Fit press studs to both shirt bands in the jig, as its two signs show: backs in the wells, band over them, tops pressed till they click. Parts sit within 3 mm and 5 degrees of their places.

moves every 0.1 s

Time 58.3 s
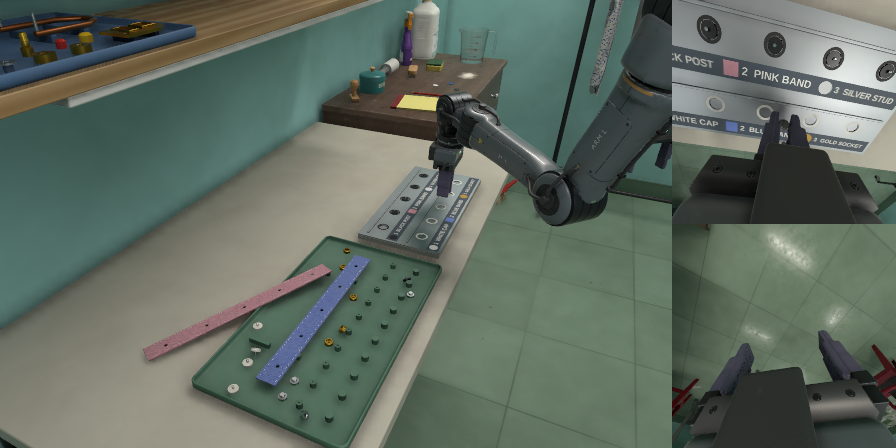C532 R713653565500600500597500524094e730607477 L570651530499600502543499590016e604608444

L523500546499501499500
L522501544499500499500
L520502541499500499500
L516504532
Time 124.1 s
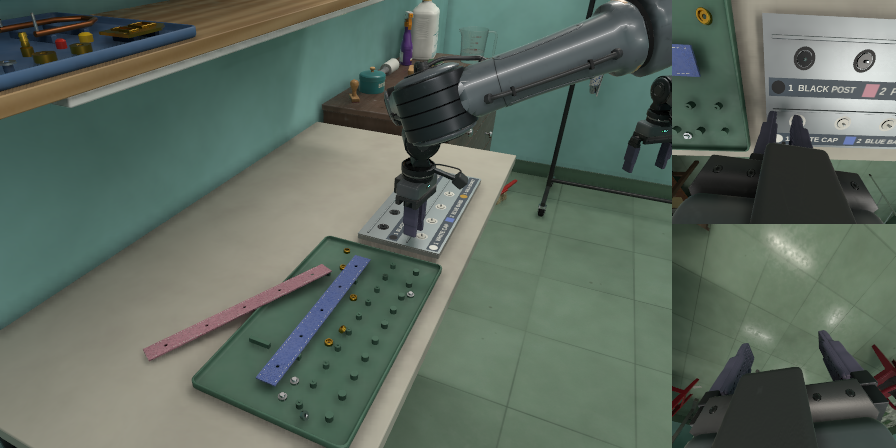C532 R713653565500600500597500524094e730607477 L544652483501600501559499581022e537557414

L475500485501518499500
L475500485501518499507
L475500484501518499500
L475500484500518499500
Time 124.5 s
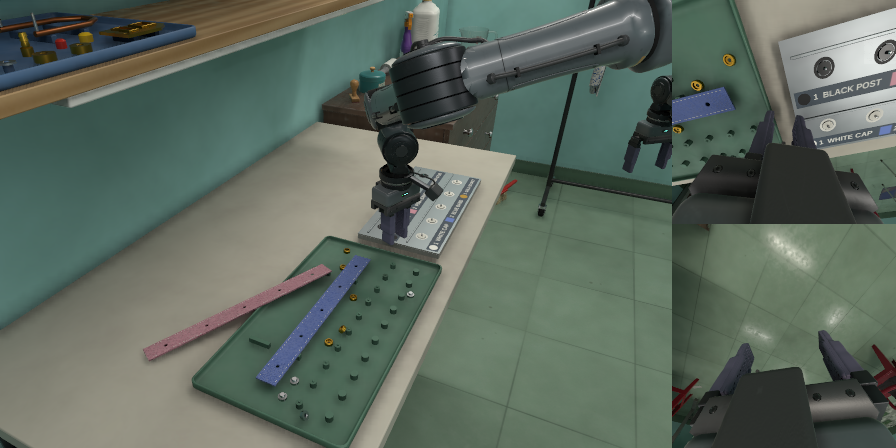C532 R713653565500600500597500524094e730607477 L533652475503600502579497561029e535549409

L476500485500518499500
L476500485501518499503
L476500484501518499500
L476499484501518498500
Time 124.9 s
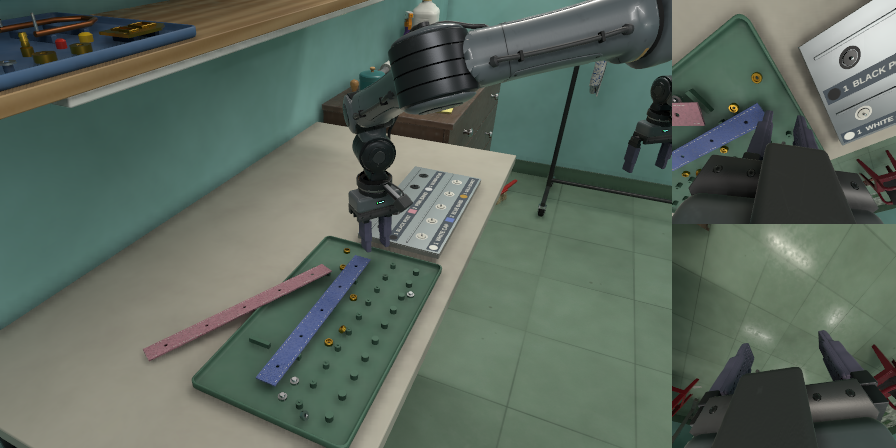C532 R713653565500600500597500524094e730607477 L522652468505600501593495537032e534544407

L475499485501518498500
L475500484501518499504
L476501484501518500500
L476500484500518499500
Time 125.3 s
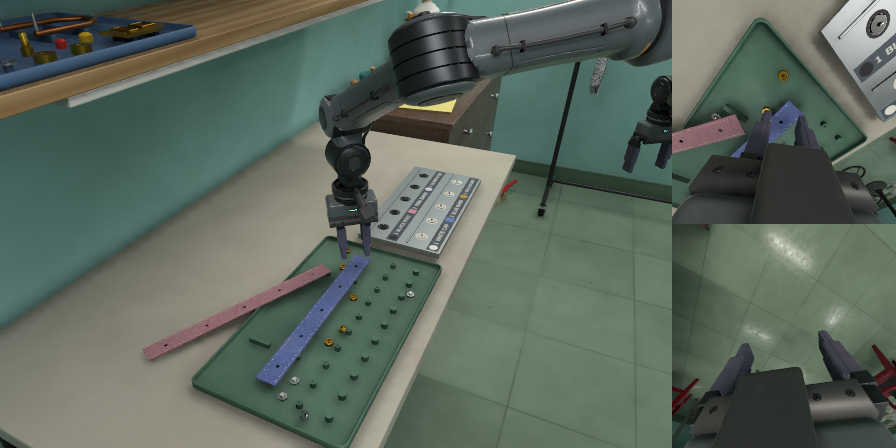C532 R713653565500600500597500524094e730607477 L511652461508600501599492510036e533541405

L475499485500518499500
L475500485501518499503
L476501484501518499500
L476500484501518499500
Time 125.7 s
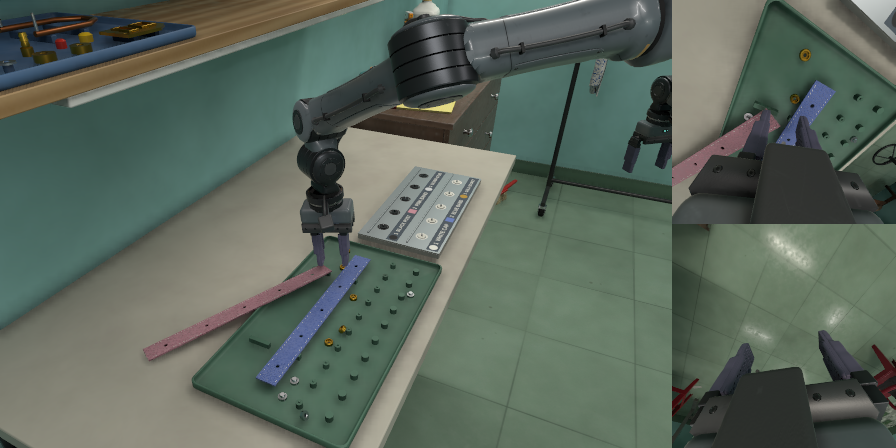C532 R713653565500600500597500524094e730607477 L500652454510600500598490482039e533542406

L476500485501519499500
L475500485501519499504
L475500484500518499500
L475500484500518500500
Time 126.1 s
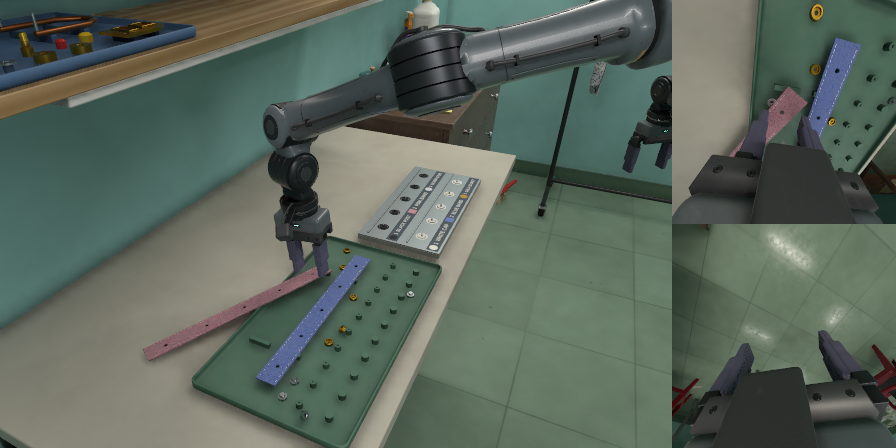C532 R713653565500600500597500524094e730607477 L489651446511599498589489455043e534547410

L475500485501518499500
L477501485501517499503
L484502489500513499500e506509532
L489502492500509500500e505507530
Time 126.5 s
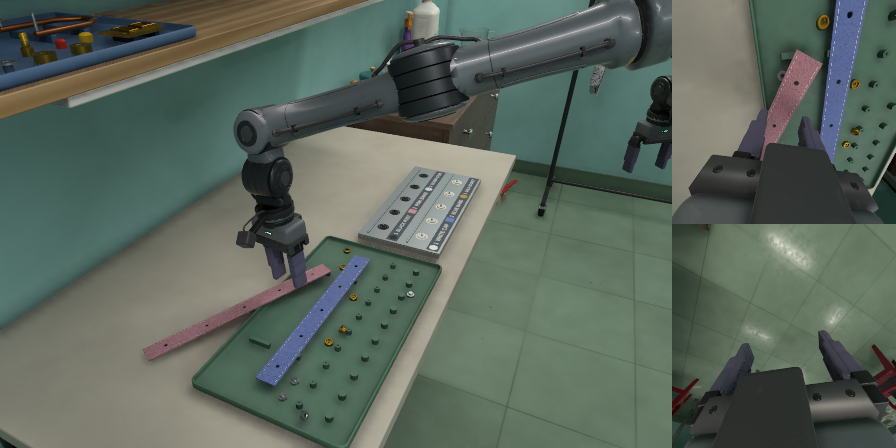C532 R713653565500600500597500524094e730607477 L480652440513599496575488435046e535552423

L492501495500507500500e505506525
L491500495500506500500e505504520
L488499496500506501500
L489500494500506501500
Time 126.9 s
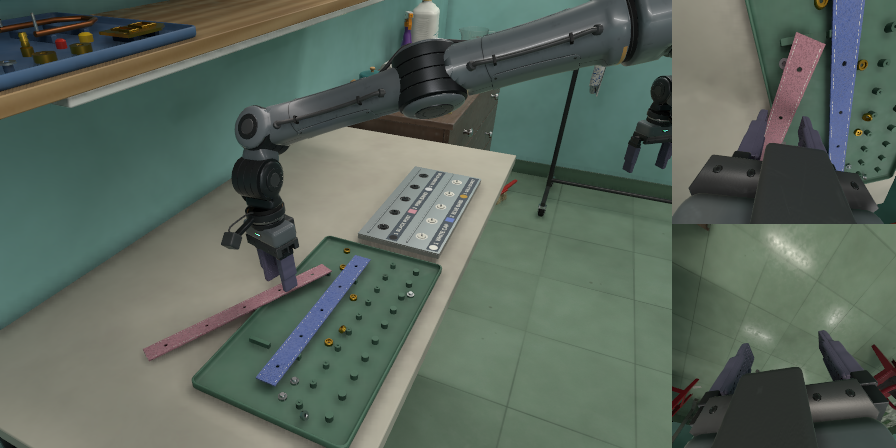C532 R713652565500600500597500524094e730607477 L476652438512599496568489428046e537554432

L488504490500507500500
L485506489499508500500
L488505491499507499500
L492504494500505499500
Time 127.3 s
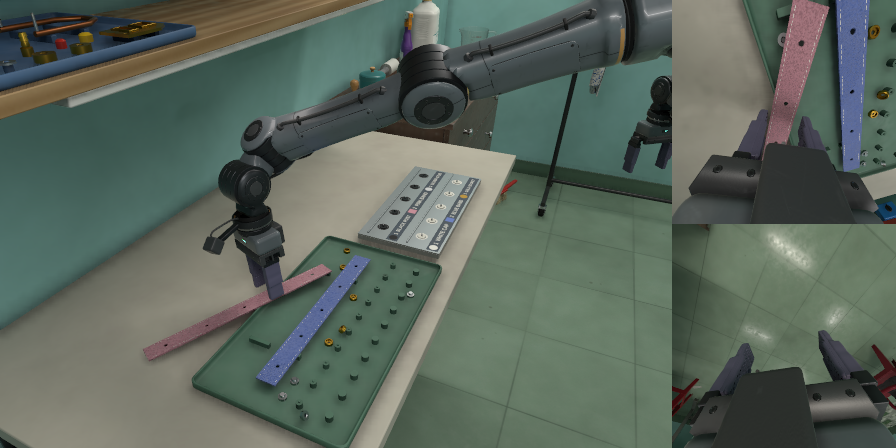C532 R713653565500600500597500524094e730607477 L471654435512599494560488421046e539558433

L495502495
L498501498
hold
hold
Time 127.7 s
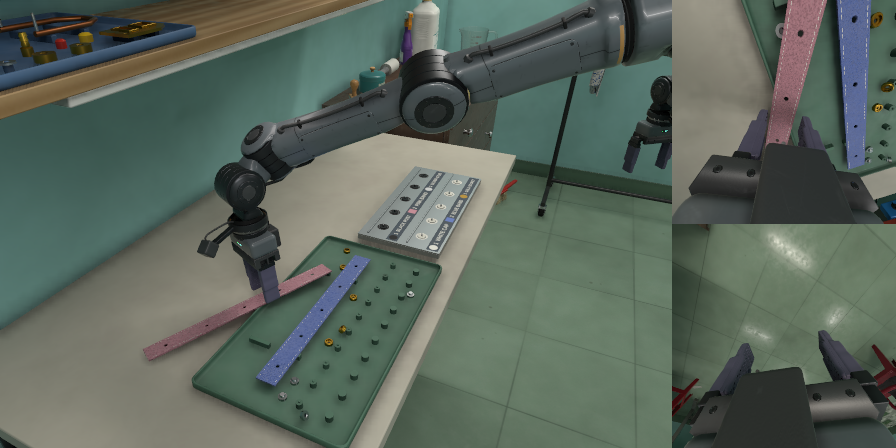C532 R713653565500600500597500524094e730607477 L470654434512599494558488420046e539559432

L500501500
L499504500499501501500
L499508501
L501508501
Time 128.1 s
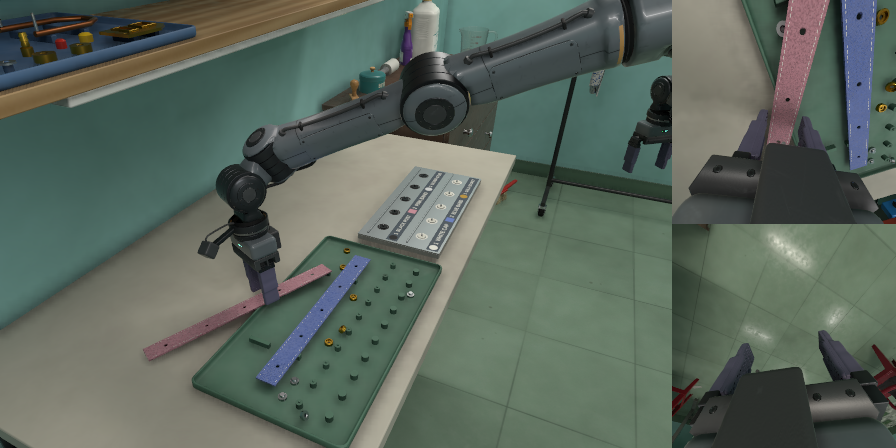C532 R713653565500600500597500524094e730607477 L470656434511599493558488419046e539560432

L501505500
hold
hold
L500500500500500500484
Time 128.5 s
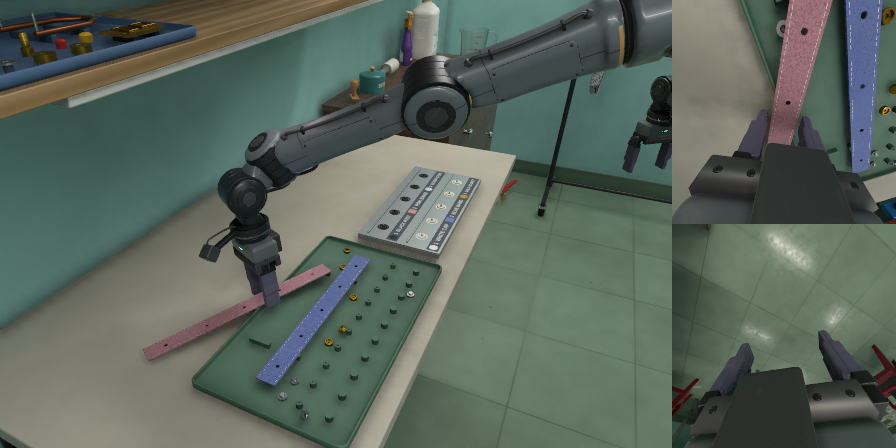C532 R713653565500600500597500524094e730607477 L470657434511599493558488419046e540561432

hold
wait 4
L500500500500500500494
hold
hold
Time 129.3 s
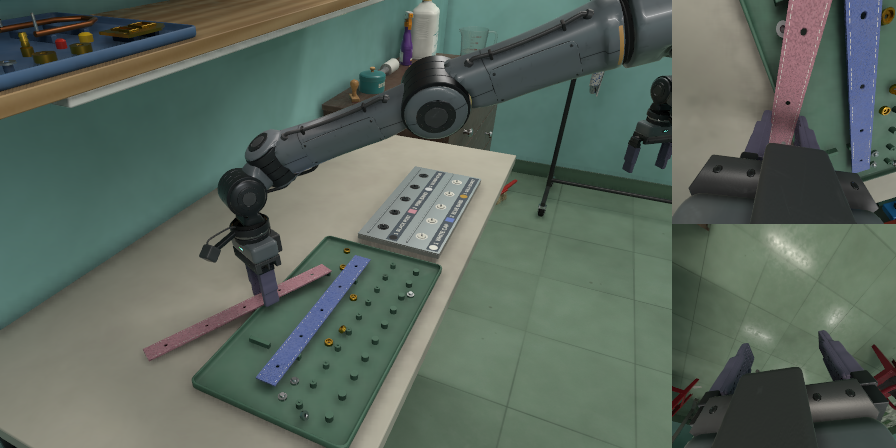C532 R713653565500600500597500524094e730607477 L470657434511599493558488419035e540561432

L499492500
L500483501
L505479507500498500500e492478502
L512482514500497500500e490472497
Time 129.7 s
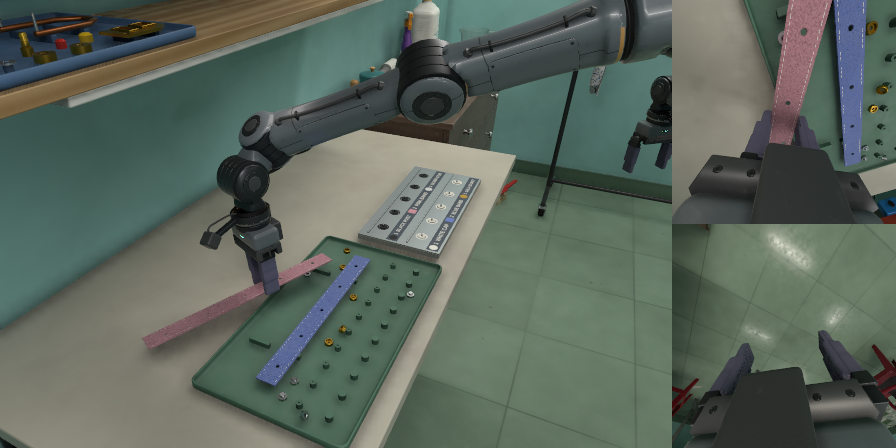C532 R713653565500600500597500524094e730607477 L471650436511599494559489420035e538555433

L522490524500497500500e488470484
L528497533500496500500e490473476
L530498539500496501500
L532499541501495502500
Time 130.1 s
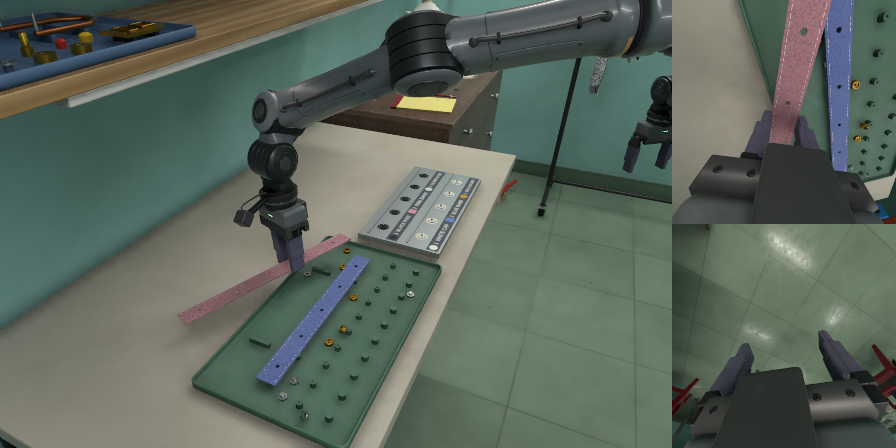C532 R713653565500600500597500524094e730607477 L483649451510599494564490424035e533544424

L532500541501494501500
L532500541501494501500
L533500542500495501500
L533500541500495501500
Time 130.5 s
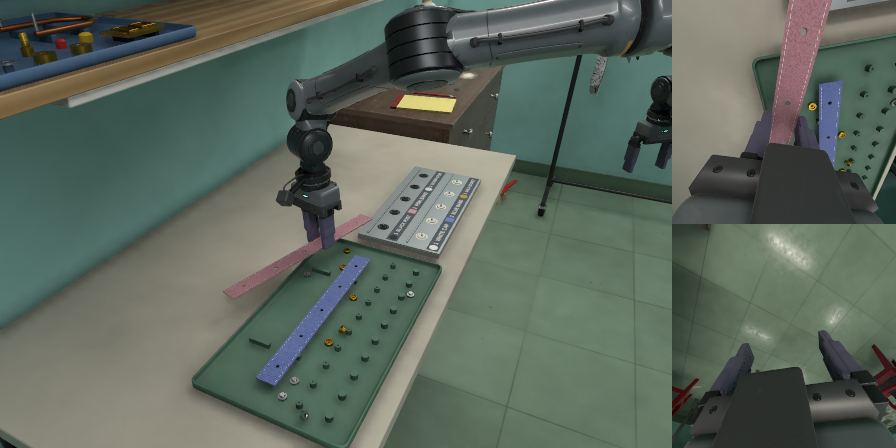C532 R713653565500600500597500524094e730607477 L497648470508600496571491430035e533542424

L532501540501495501500
L532501540501495501500
L532500540501494501500e503502520
L532500541501494501500
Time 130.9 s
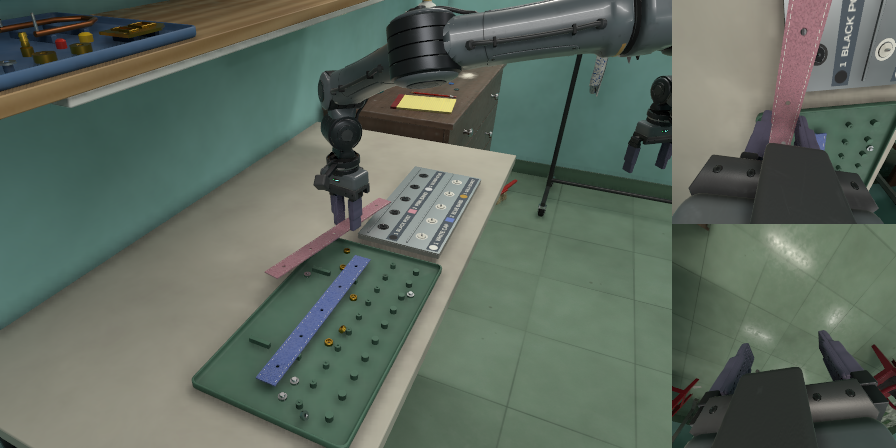C532 R713653565500600500597500524094e730607477 L511649488506600498577494436035e534543430

L531500541500495501500
L532500540500495501500
L532500541501495501500
L532500540501495502500
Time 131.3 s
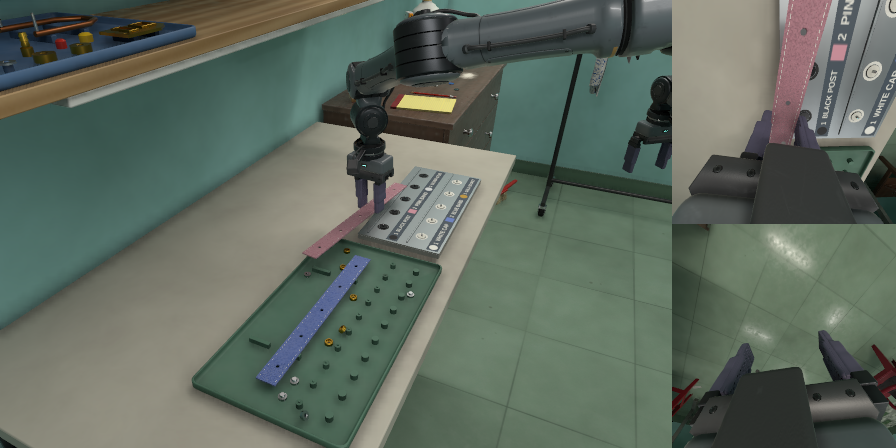C532 R713653565500600500597500524094e730607477 L524649506505600499582496442035e538546442

L532500540500495502500
L532500540500495501500
L532500541501494501500
L531501540501494502500
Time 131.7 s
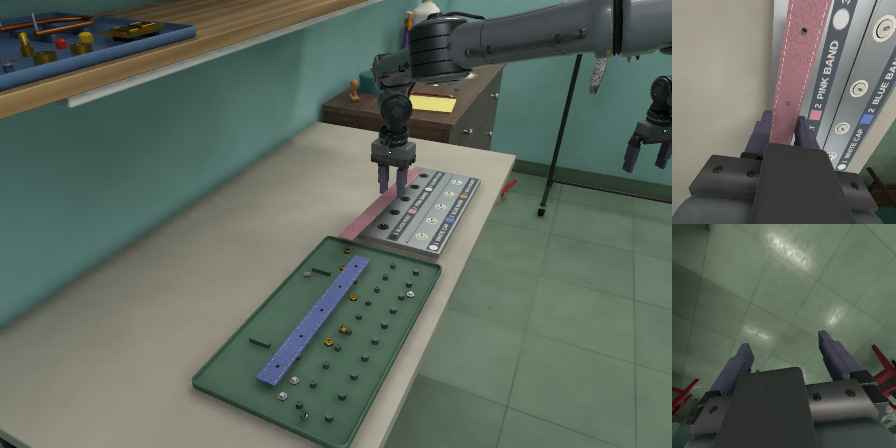C532 R713653565500600500597500524094e730607477 L538649525502600500586498450035e545550457

L530503538500495502500
L529506536500496501500
L522509528500496501500
L514511519501497501500
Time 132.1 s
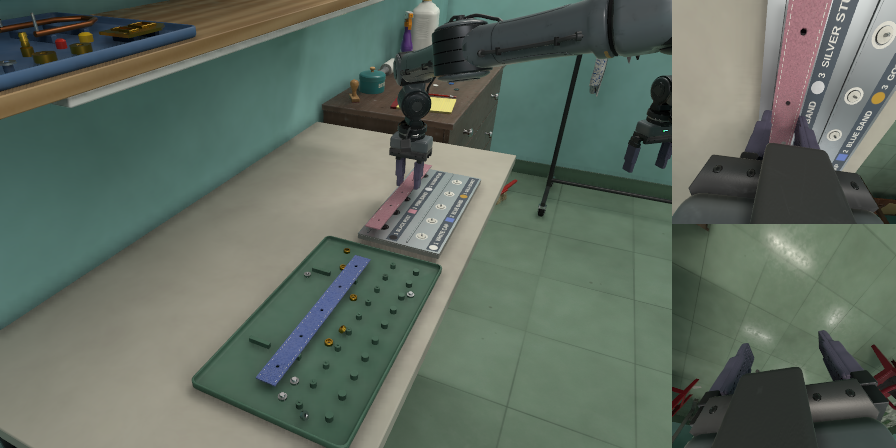C532 R713652566500600500597500524094e730607477 L549652539501600500590499455035e557553472

L508510510
L504507504
L501503502
hold
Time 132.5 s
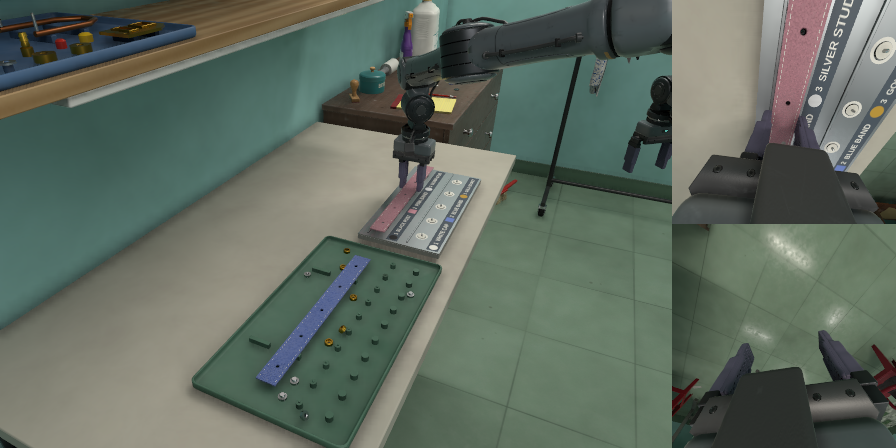C532 R713653565500600500597500524094e730607477 L551654541500600500590500456035e561555475

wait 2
L500500500
L500501500499500500500
L501502500
L502503501499500501500
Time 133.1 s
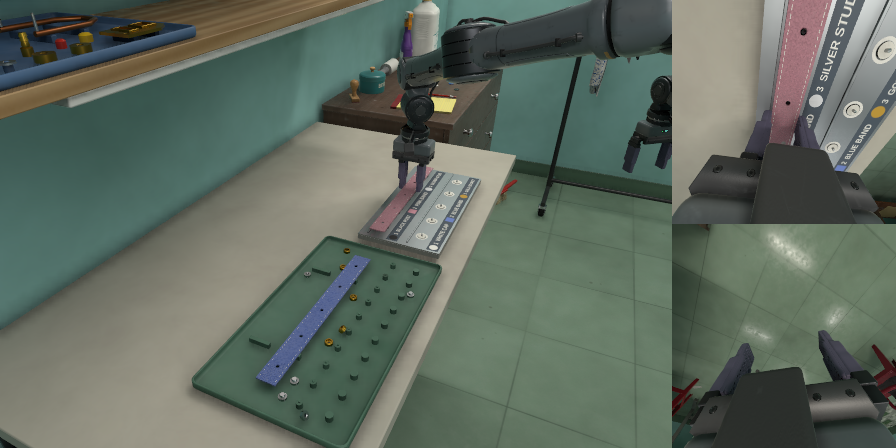C532 R713653565500600500597500524094e730607477 L551655541500600499590499456035e562555476

L501504501
L500503500500500500510
L500501500500500500507
hold
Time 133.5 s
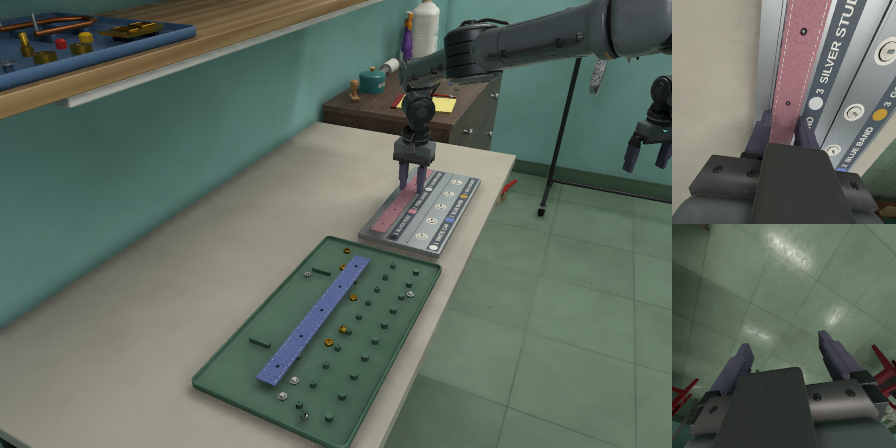C532 R713653565500600500597500524094e730607477 L551656541500600499590500456035e563556477

L500500500
hold
hold
hold
hold
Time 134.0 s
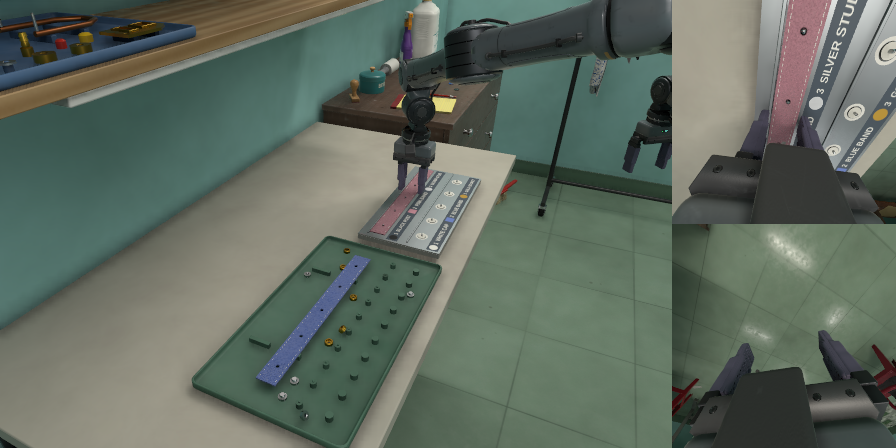C532 R713653565500600500597500524094e730607477 L551656541499600499590500456042e563556477

L499492498
L496485492
L487489477e470491474
L480497461e462491460
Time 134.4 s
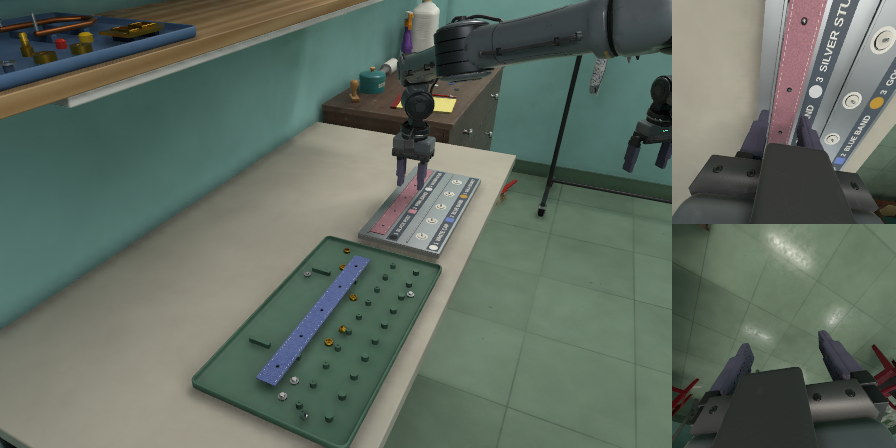C532 R713652566500600500597500524094e730607477 L549652537499600499590500456042e556553471

L477500451
L477500450
L476500452
L476500452
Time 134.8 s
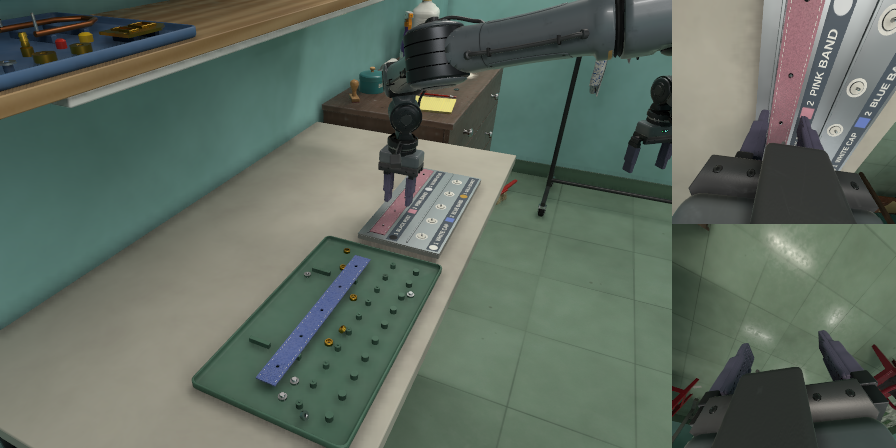C532 R713653565500600500597500524094e730607477 L539652515499600499590500456042e541550450

L476500450
L476501450
L476500451501500500500
L476500452501500500503
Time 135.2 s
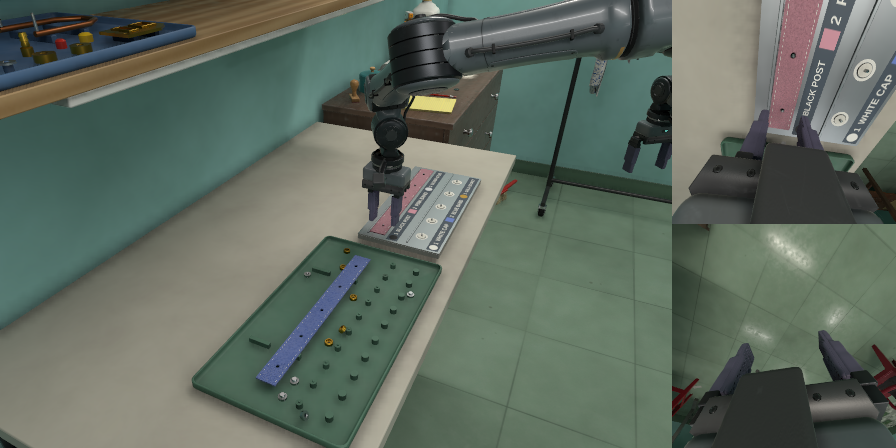C532 R713653565500600500597500524094e730607477 L528652493499600500590501456042e534546429

L476500451
L475500451
L476500452
L476500451
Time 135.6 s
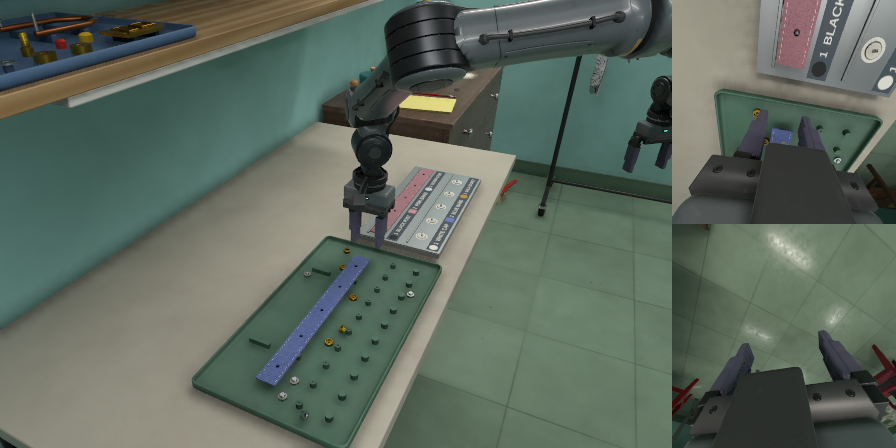C532 R713653565500600500597500524094e730607477 L518652471499600500590501456045e532539412

L476500451
L476500451
L476500451
L476500451
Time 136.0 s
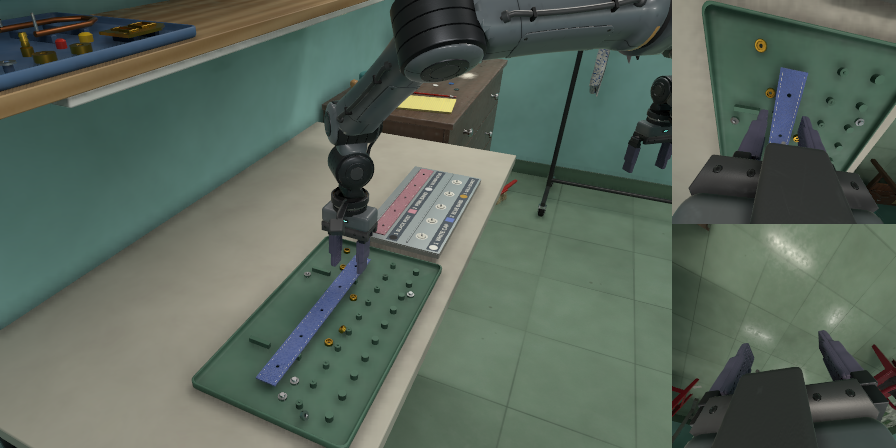C532 R713653565500600500597500524094e730607477 L508652448499600500590501456045e533531400

L476501452
L477502455501500500500
L482504464
L488506474
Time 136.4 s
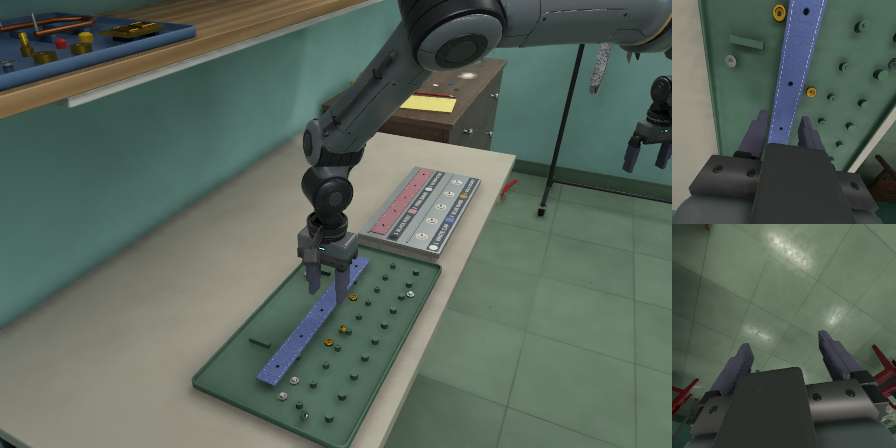C532 R713653565500600500597500524094e730607477 L498653429499600500590501456045e535526394

L493506486
L496503493
L499501498
hold
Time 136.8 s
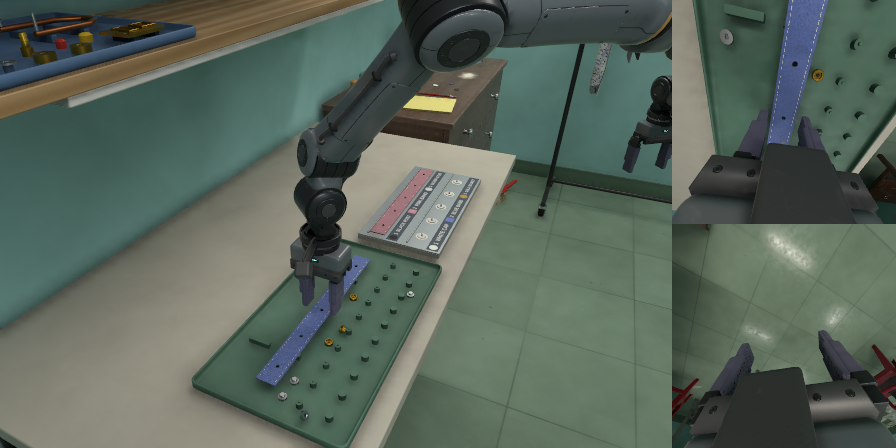C532 R713653565500600500597500524094e730607477 L497654425499600501590501456045e535526394

hold
hold
L500504500
L500508500499500499500
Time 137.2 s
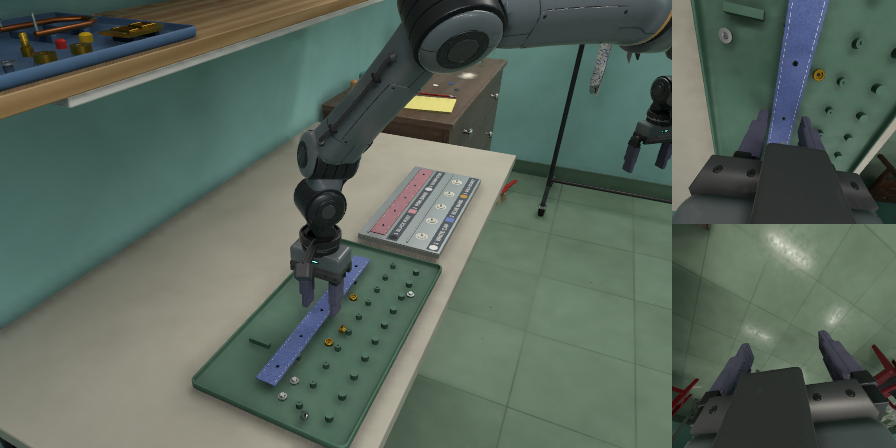C532 R713653565500600500597500524094e730607477 L497655424499600500590501456045e535527394

L500508500
L500505501
hold
hold
L499500500500500500485
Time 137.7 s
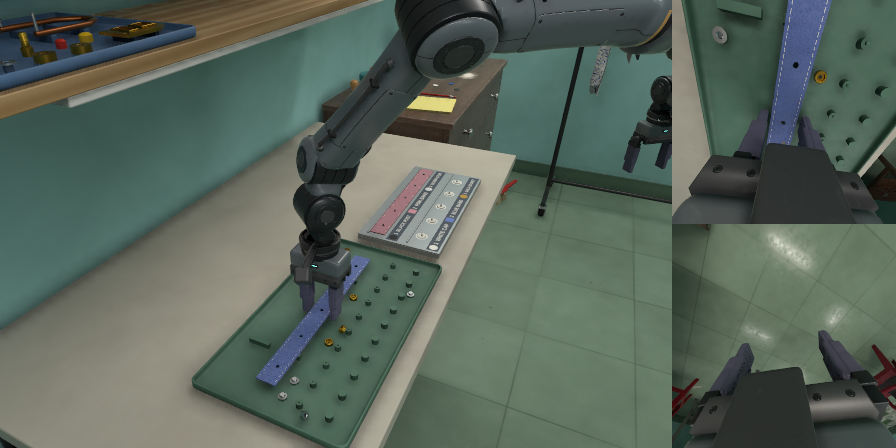C532 R713653565500600500597500524094e730607477 L497657425500600500590500456045e534529396

hold
L500500500
hold
hold
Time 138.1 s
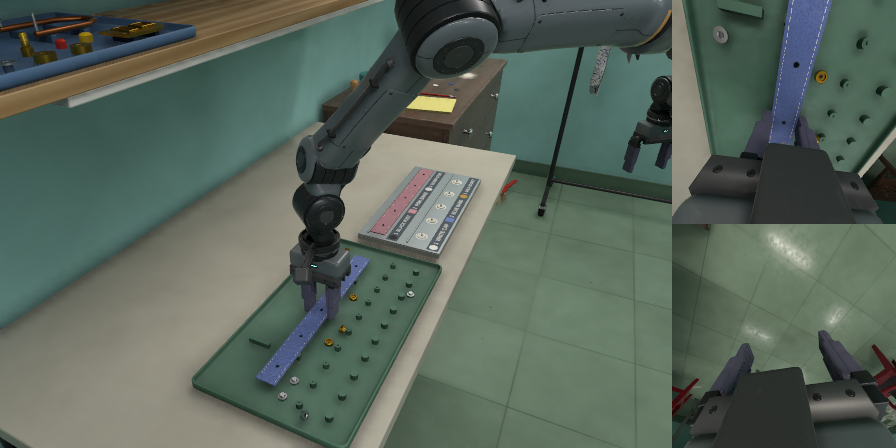C532 R713653565500600500597500524094e730607477 L496657425500600500590500456036e534529396

hold
L500500500500500500493
L500500500500500500504
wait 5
L500490500
L501481501
L506480508e503492488
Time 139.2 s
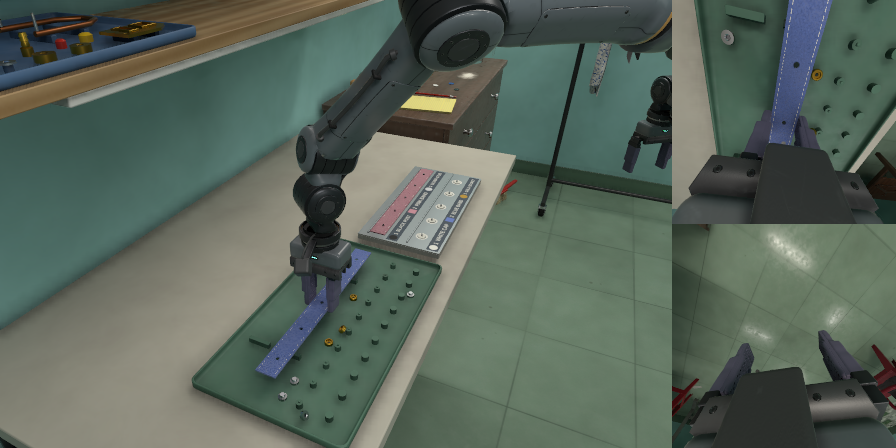C532 R713653565500600500597500524094e730607477 L497652425500600500590500456036e535526394

L514483519
L524490531
L531497539
L533501544
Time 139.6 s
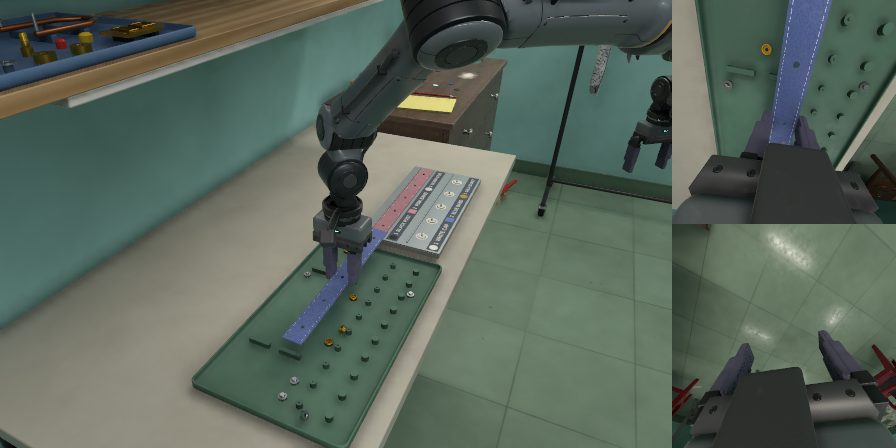C532 R713652565500600500597500524094e730608477 L508648440500600500590500456036e535526393

L533501544
L533500543
L533500543
L533500543
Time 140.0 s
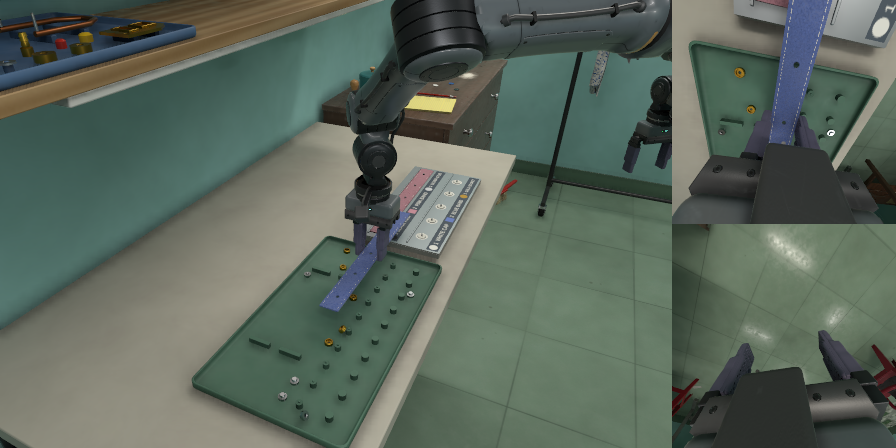C532 R713653565500600500597500524094e730608477 L522649459500600500590500456036e533532401

L533500543e497514529
L533501543
L532500543
L533501542
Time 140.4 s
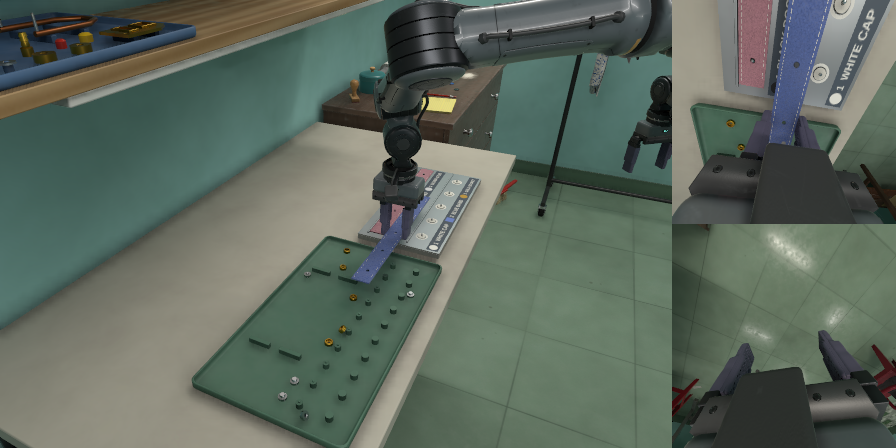C532 R713653565500600500597500524094e730607477 L536649479500600500590500456036e532539415

L533500543
L533500543
L532500543
L532500543
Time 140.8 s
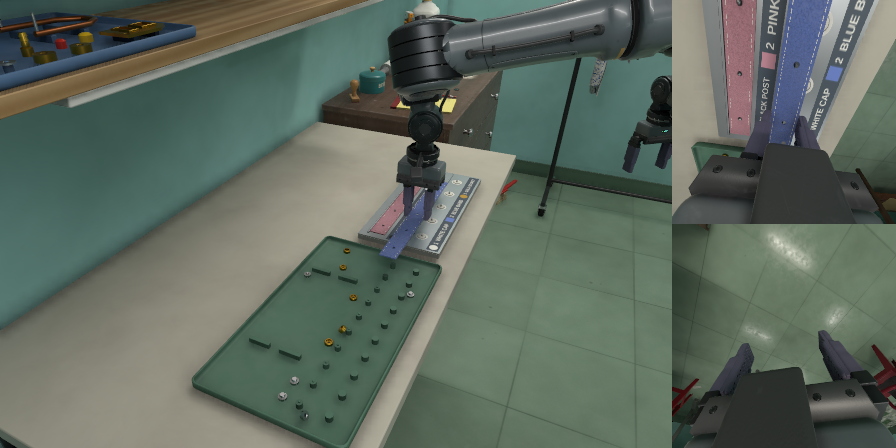C532 R713653565500600500597500524094e730607477 L550649498500600500590500456036e535547432

L533500542e515511543
L532502541e518510543
L529505539e520511540
L523510529
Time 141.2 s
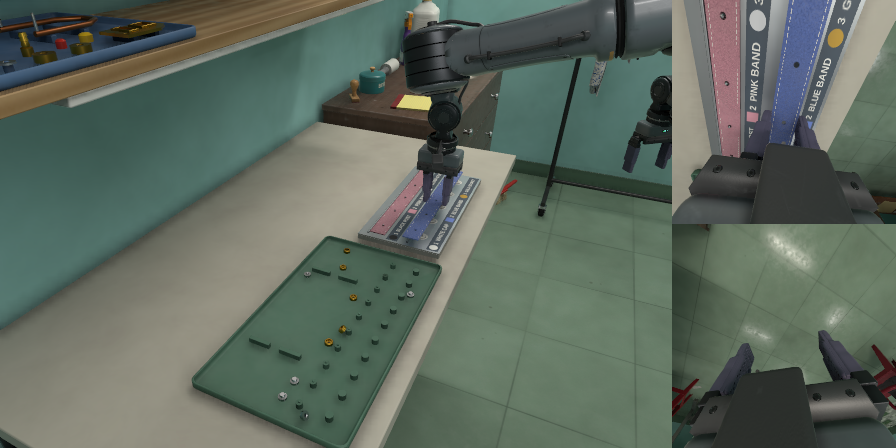C532 R713653565500600500597500524094e730607477 L564650516500600499590499456036e542552451

L515513519
L508511510
L503506505
L501502502
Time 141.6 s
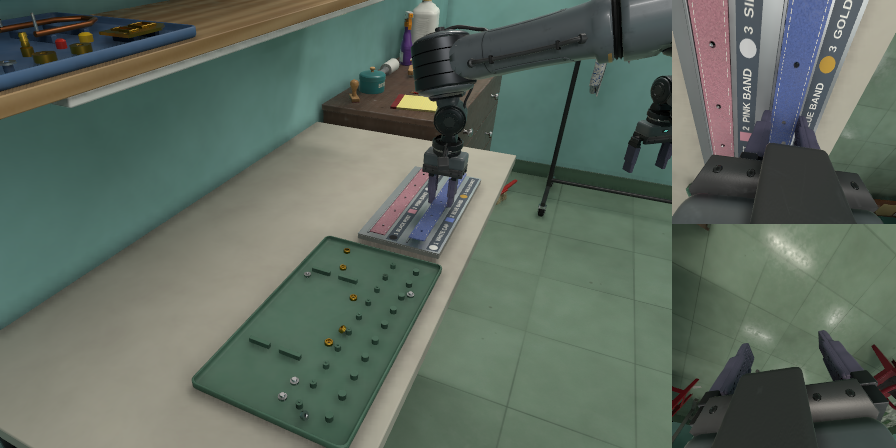C532 R713653565500600500597500524094e730607477 L567654521500600500590500456036e547555457

hold
hold
L500500500500499500500
hold
hold
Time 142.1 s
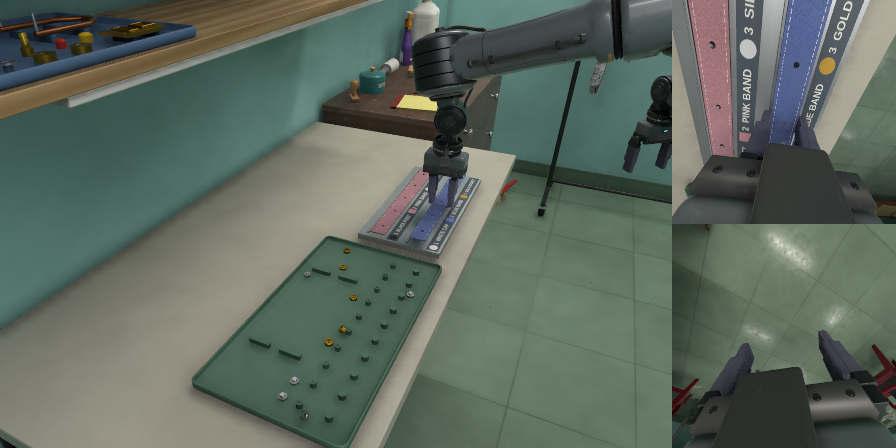C532 R713653565500600500597500524094e730607477 L567654521500600500590500457036e547555457

L500502499
L500504499
L500504499
L500503500500500500510
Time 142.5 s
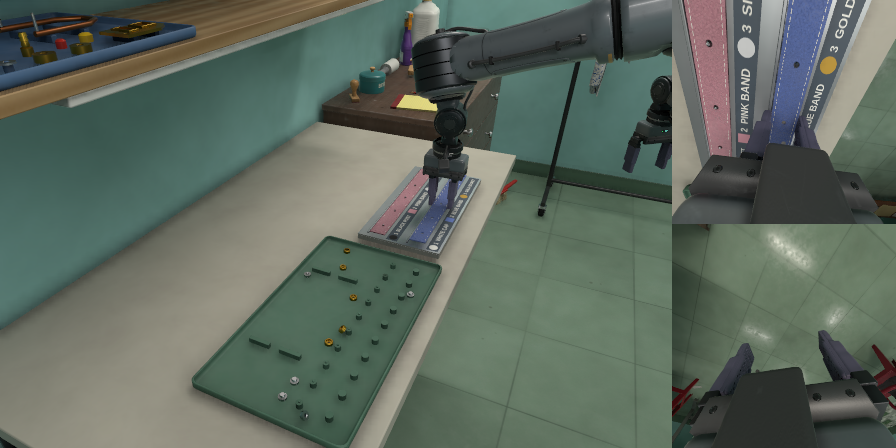C532 R713653565500600500597500524094e730607477 L567656520500600500590500457036e547556457

L500501500500500500507
L500501500
hold
hold
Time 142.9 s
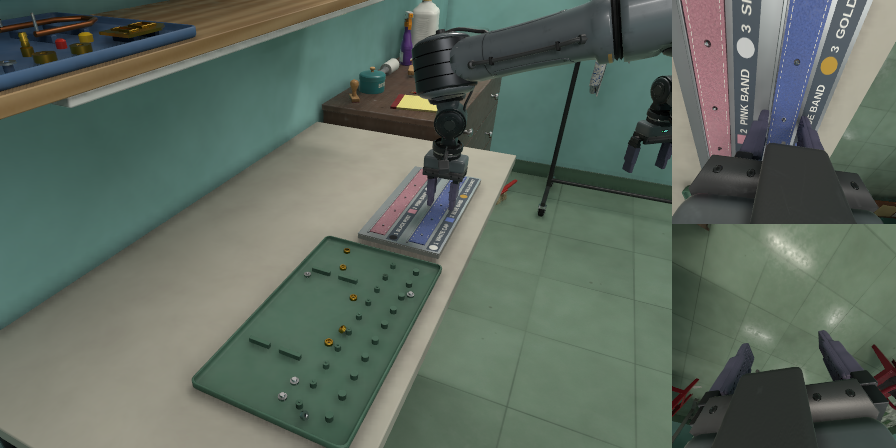C532 R713653565500600500597500524094e730607477 L567656520500600500590500457043e547556457

hold
hold
hold
L499492498500499500500
L498486495500497500497
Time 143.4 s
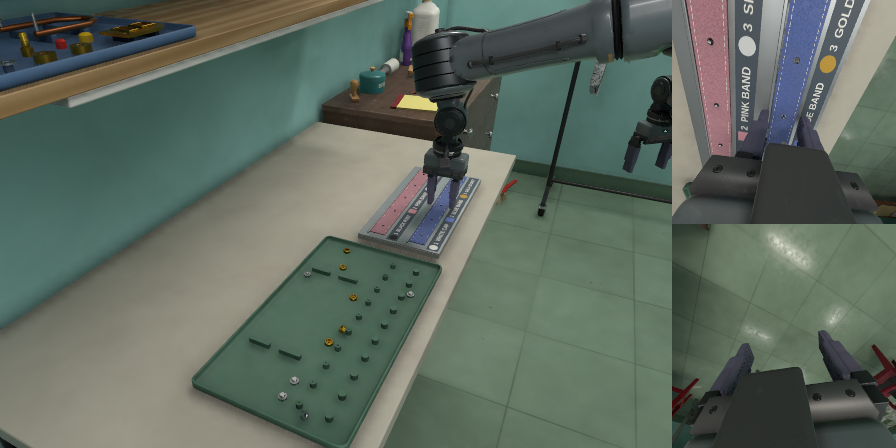C532 R713653565500600500597500524094e730607477 L567654520500600500591500458043e547555457

L495489486500491500500
L492496477500485500496
L491500472500482500500
L491500472500481500500
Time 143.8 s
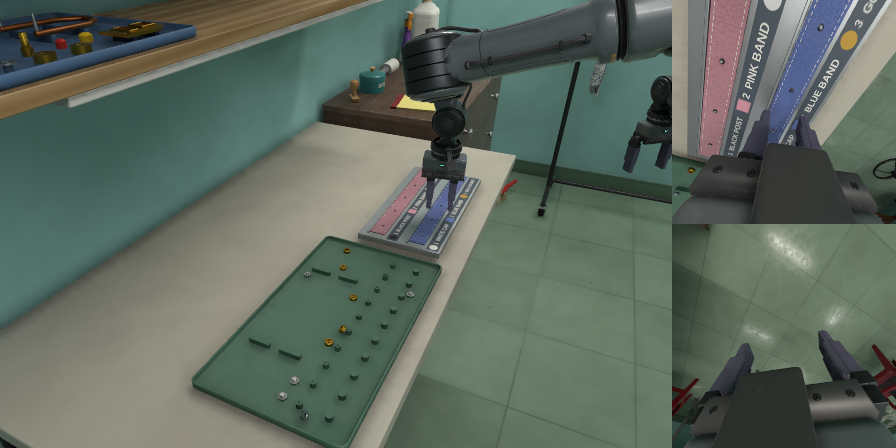C532 R713653565500600500597500524094e730607477 L563652510500600500598500480039e542554448

L490500472500482500500
L490500472500482500497
L490500472500482500500
L491500472500481500500
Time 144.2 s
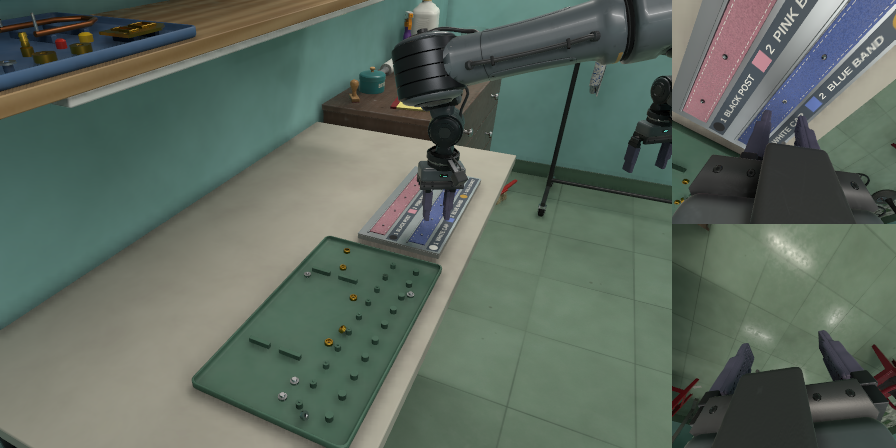C532 R713653565500600500597500524094e730607477 L559652497500600500600500508036e537552436

L490500472500481500500
L490500471500482499497
L490500471500482499500
L490500472500482500500
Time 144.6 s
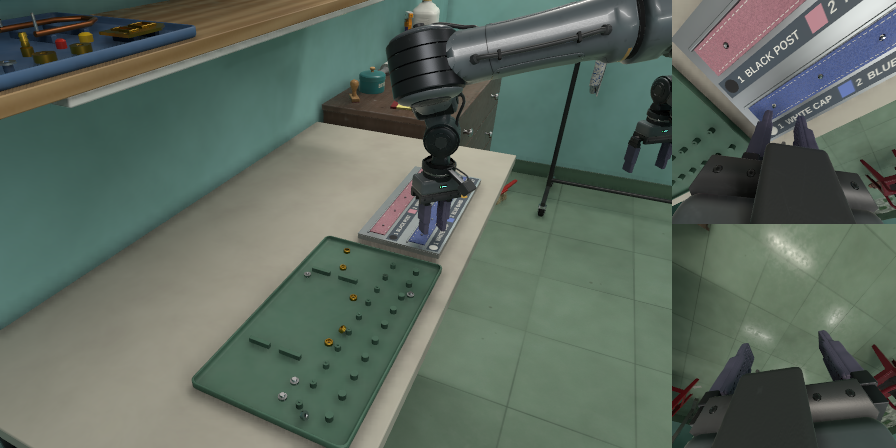C532 R713653565500600500597500524094e730607477 L555652484500600500593500536033e534548424

L491500473500482500500
L491500472500482500496
L490500471500482500500
L490500472500481500500
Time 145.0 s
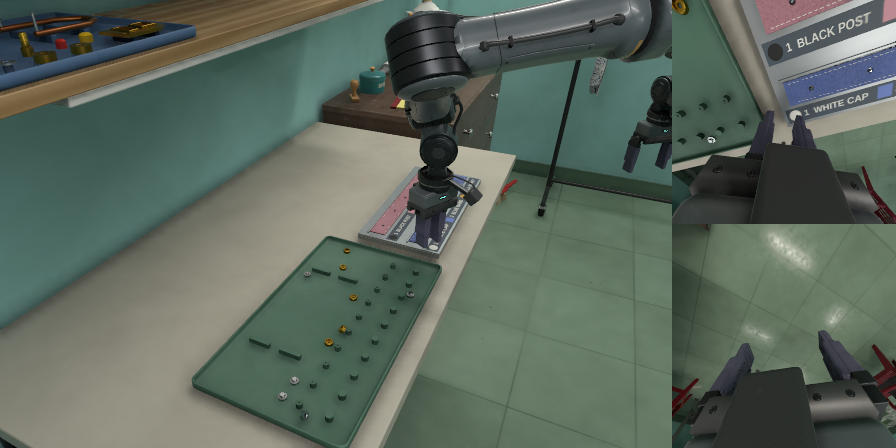C532 R713653565500600500597500524094e730607477 L551652471500600500579500561029e533542414

L490500472500481500500
L490500472500482500497
L490500472500482500500
L491500472500482499500
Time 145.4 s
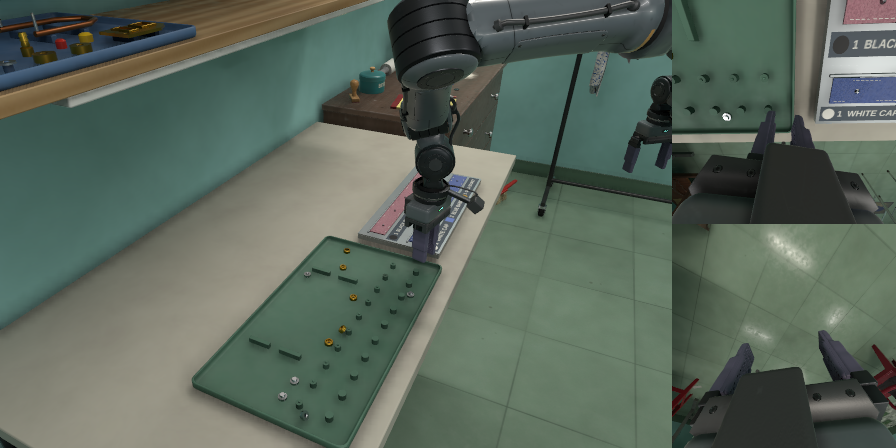C532 R713653565500600500597500524094e730607477 L547652459500600500559500581026e533535405

L491500472500482499500
L490500472500482500497
L490501472500481500500
L490502473500482500500
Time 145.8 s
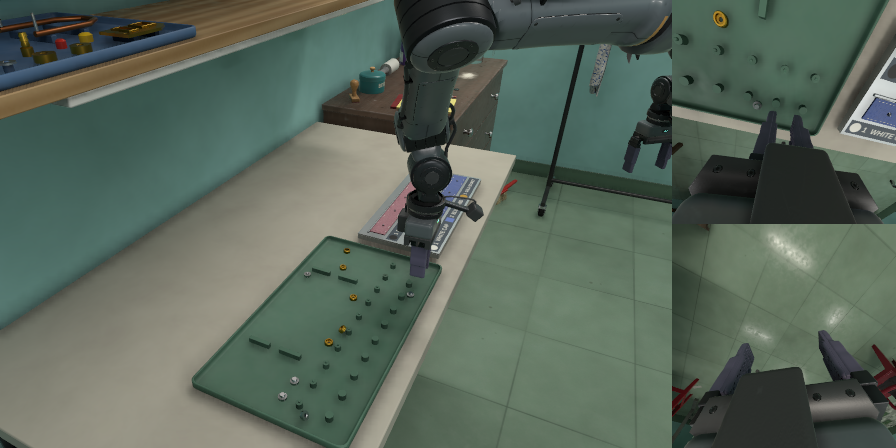C532 R713653565500600500597500524094e730607477 L543652446500600500533500594023e534528397

L491504475500486500500
L493506478500490500500
L495506485500493500500e501498494
L497504492500496500500e501502495
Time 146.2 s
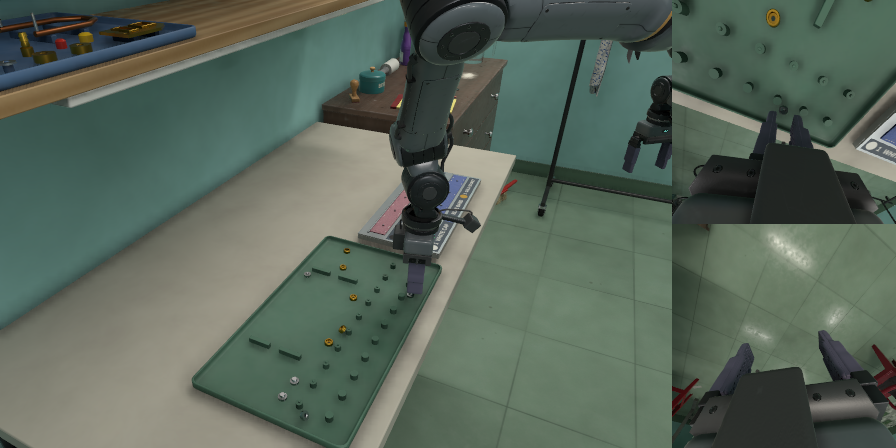C532 R713652565500600500597500524094e730607477 L540654438500600500519500598023e535524394

Le501501497
L500500499
hold
hold
